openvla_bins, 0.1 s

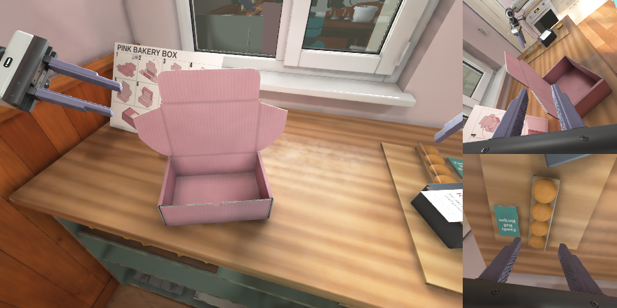R 598 -37 553, 14 44 89, -94 -23 27, 69. L -239 -110 415, 92 25 29, -18 95 -25, 44. Base. Camera 456, 0 -75 -66

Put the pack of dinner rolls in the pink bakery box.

130 134 133 128 128 128 138 131 126 130 109 130 114 88 128 128 128
